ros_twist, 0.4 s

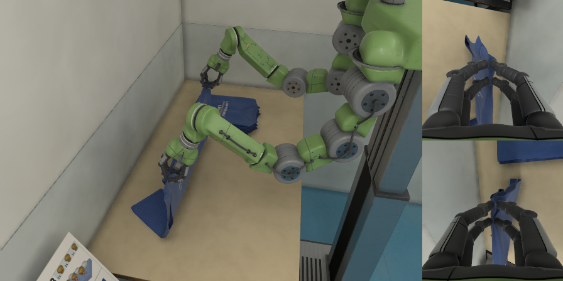R 621 -301 340, 46 0 -89, -89 0 -46, 0, tips 18 -4 147, 18 12 146, -18 9 146, -18 -8 147. L 623 299 341, 46 0 -89, 89 0 46, 0, tips 18 1 147, 18 -15 147, -18 -11 147, -18 5 146. Base. Camera 331 1113 1130, 15 -78 -61, -98 -19 1

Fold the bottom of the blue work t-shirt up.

right_twist: {linear: {x: -0.088, y: 0.000, z: -0.081}, angular: {x: 0.00, y: 0.16, z: 0.00}}
right_gripper: {position: 0.000}
right_thumb: {thumb_x: 0.000, thumb_y: 0.000, thumb_z: 0.000}
right_index: {index_x: 0.000, index_y: 0.000, index_z: 0.000}
right_middle: {middle_x: 0.000, middle_y: 0.000, middle_z: 0.000}
right_ring: {ring_x: 0.000, ring_y: 0.000, ring_z: 0.000}
left_twist: {linear: {x: -0.087, y: 0.001, z: -0.082}, angular: {x: 0.00, y: 0.17, z: 0.00}}
left_gripper: {position: 0.000}
left_thumb: {thumb_x: 0.000, thumb_y: 0.000, thumb_z: 0.000}
left_index: {index_x: 0.000, index_y: 0.000, index_z: 0.000}
left_middle: {middle_x: 0.000, middle_y: 0.000, middle_z: 0.000}
left_ring: {ring_x: 0.000, ring_y: 0.000, ring_z: 0.000}
cmd_vel: {linear: {x: 0.000, y: 0.000}, angular: {z: 0.000}}
